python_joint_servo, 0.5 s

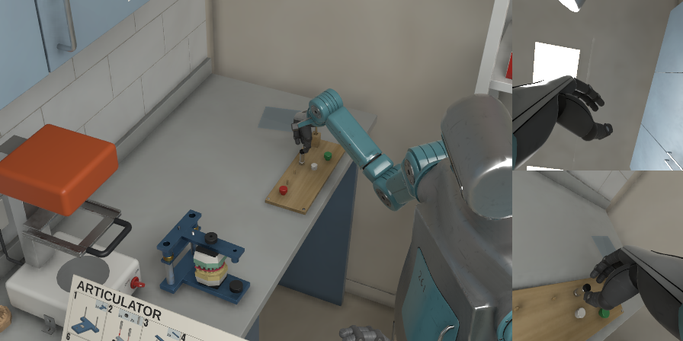R joints -5 37 67 91 10 -86 23, 173 -764 983, 0 0 -100, 10 -99 0, 28, tips 15 26 124, 24 68 125, 7 68 125. L joints 0 8 -1 138 6 25 -5, 384 216 1344, 85 -7 52, 53 9 -84, 36, tips 15 -21 124, 24 -72 126, 6 -72 125. Torso joints 386. Base. Camera 638 849 2207, -16 -77 -62, -98 20 0
right.servo_j([-0.092, 0.642, 1.178, 1.595, 0.172, -1.509, 0.408])
right.gripper.move(0.028)
right.move_thumb(0.015, 0.026, 0.124)
right.move_index(0.024, 0.068, 0.125)
right.move_middle(0.007, 0.068, 0.125)
left.servo_j([0.003, 0.148, -0.019, 2.406, 0.101, 0.438, -0.095])
left.gripper.move(0.036)
left.move_thumb(0.015, -0.021, 0.124)
left.move_index(0.024, -0.072, 0.126)
left.move_middle(0.006, -0.072, 0.125)
torso.move(0.386)
base.move(0.000, 0.000, 0.000)

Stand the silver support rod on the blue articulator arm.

right.servo_j([-0.101, 0.569, 1.139, 1.514, 0.148, -1.355, 0.432])
right.move_thumb(0.015, 0.025, 0.124)
right.move_index(0.024, 0.068, 0.126)
right.move_middle(0.007, 0.069, 0.125)
left.servo_j([0.000, 0.148, -0.019, 2.405, 0.101, 0.442, -0.095])
